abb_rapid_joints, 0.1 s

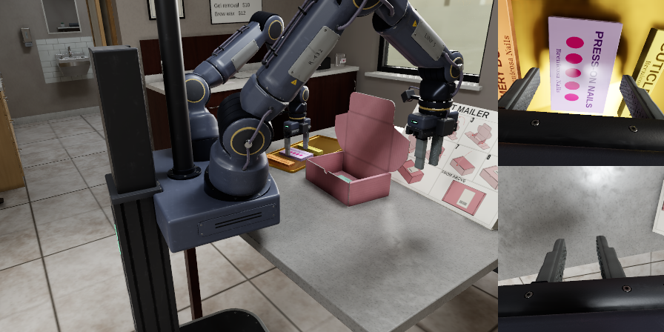R joints 17 29 9 94 -29 58 -84, 482 -320 202, 0 0 -100, 100 0 0, 35. L joints -4 58 -34 85 14 38 81, 519 328 33, 0 0 -100, 96 28 0, 95. Torso joints 578. Base. Camera -245 -912 545, 38 85 -37, 91 -42 -4
T_ROB_R: MoveAbsJ [16.8,28.6,8.6,93.5,-28.6,57.8,-83.8], vmax, fine, tool0;
T_ROB_R: g_MoveTo 35.4;
T_ROB_L: MoveAbsJ [-3.6,57.8,-33.7,84.9,14.2,37.8,80.6], vmax, fine, tool0;
T_ROB_L: g_MoveTo 95.0;
Set_torso [578.2];
Set_base [0.0,0.0,0.0];

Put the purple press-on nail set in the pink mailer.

T_ROB_L: MoveAbsJ [-2.5,59.7,-33.0,84.2,14.7,36.5,80.3], vmax, fine, tool0;
T_ROB_L: g_MoveTo 72.0;
Set_base [0.2,0.0,0.0];
